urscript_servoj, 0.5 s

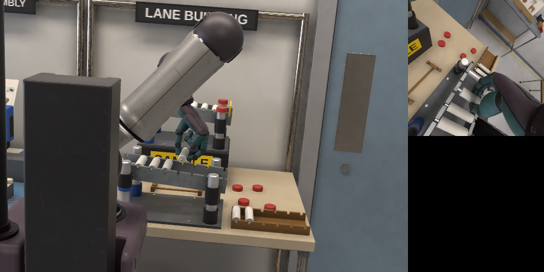R joints 81 42 86 108 -61 82 115, 428 -170 1028, 2 31 -95, -6 -95 -31, 17, tips 15 31 124, 23 63 125, 6 63 125, -10 42 56, -22 42 51. Torso joints 681. Camera -931 -210 1408, 97 -1 -23, 1 -100 7
servoj([1.4195, 0.7291, 1.5004, 1.8846, -1.0677, 1.4261, 2.0121])
rq_move(209)
set_thumb([0.015, 0.031, 0.124])
set_index([0.023, 0.063, 0.125])
set_middle([0.006, 0.063, 0.125])
set_ring([-0.010, 0.042, 0.056])
set_little([-0.022, 0.042, 0.051])
set_torso([0.681])

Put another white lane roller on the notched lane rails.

servoj([1.3783, 0.7500, 1.4540, 1.9128, -1.0894, 1.3847, 2.0506])
rq_move(247)
set_thumb([0.016, 0.041, 0.121])
set_index([0.023, 0.059, 0.123])
set_middle([0.006, 0.058, 0.123])
set_little([-0.021, 0.041, 0.052])
